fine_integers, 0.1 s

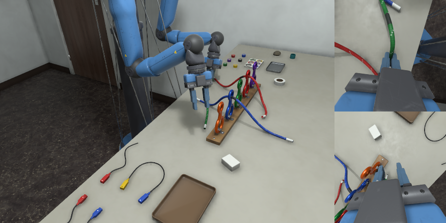R 450 -270 914, 29 -28 -92, -70 -72 0, 36. L 291 137 788, 3 -42 -91, -100 -7 0, 8. Base. Camera 813 -991 1442, -48 67 -56, 83 55 -6
45047,-27000,91407,27188,-11081,5651,3595,29096,13668,78801,20511,-19136,4529,826,0,0,0

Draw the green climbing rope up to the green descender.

44506,-21542,89681,26216,-12743,5450,3595,29119,13677,78759,20542,-19161,4483,18,1,1,-1
